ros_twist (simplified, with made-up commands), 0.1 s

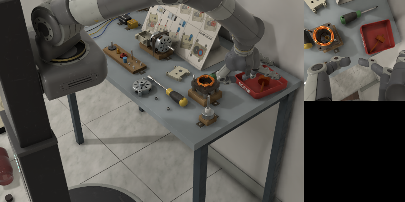R 613 -131 111, 21 29 -93, 94 -31 12, 19, tips 0 -22 158, 30 125 157, 0 20 160, -30 125 157. Camera -217 -1133 1046, 34 70 -62, 88 -47 -4

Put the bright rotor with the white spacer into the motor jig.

twist: {linear: {x: -0.214, y: -0.030, z: 0.065}, angular: {x: -0.53, y: 0.17, z: 0.77}}
gripper: {position: 0.019}
thumb: {thumb_x: 0.000, thumb_y: 0.000, thumb_z: 0.000}
index: {index_x: 0.000, index_y: 0.000, index_z: 0.000}
middle: {middle_x: 0.000, middle_y: 0.000, middle_z: 0.000}
ring: {ring_x: 0.000, ring_y: 0.000, ring_z: 0.000}
